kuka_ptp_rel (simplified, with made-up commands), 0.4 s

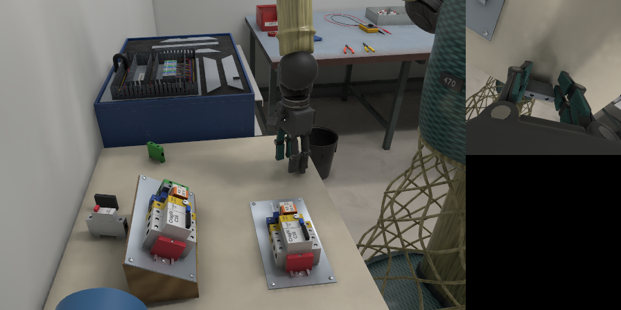R joints 137 10 21 134 -74 -22 75, 506 -117 38, -1 0 -100, 12 -99 0, 50. Torso joints 662. Base. Camera 858 577 553, -23 -80 -55, -96 29 -2

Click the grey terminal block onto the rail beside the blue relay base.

PTP_REL {A1 1.16, A2 0.98, A3 1.65, A4 -0.35, A5 3.77, A6 -2.14, A7 1.94}
GRIP(39.7)
